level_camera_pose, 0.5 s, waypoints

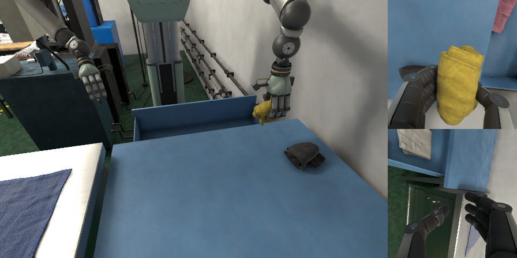R -393 395 711, 39 64 -66, 32 -77 -56, 27, tips 0 -14 145, 23 31 147, 0 31 147, -23 31 147. L 278 411 610, 2 100 -6, -18 6 98, 26, tips 0 27 144, 23 -16 147, 0 -17 147, -23 -16 147. Base. Camera 1378, -1 62 78, 100 2 0
R402599428539564434532423444027t500500500i500500500m500500500r500500500 L569603402502600494482506598026t500500500i500500500m500500500r500500500 B500500500

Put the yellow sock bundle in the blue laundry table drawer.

Rt500499500 L570603402502600494482506598024t500499500i500501500m500502500r500501500 B500480500
